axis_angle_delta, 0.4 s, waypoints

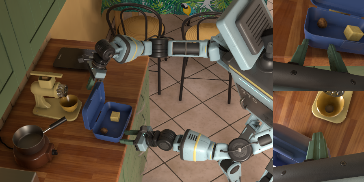R 658 -521 167, 45 -10 -89, -24 -97 -1, 0. L 631 -282 21, 54 -79 -29, -82 -57 1, 42. Camera 1207 772 1484, -38 -61 -70, -82 56 -4

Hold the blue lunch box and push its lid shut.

right position: -3.1 6.0 0.4; rotation: 0.06 0.07 -1.00 6.7; gripper: 5.7
left position: 0.1 -0.1 0.0
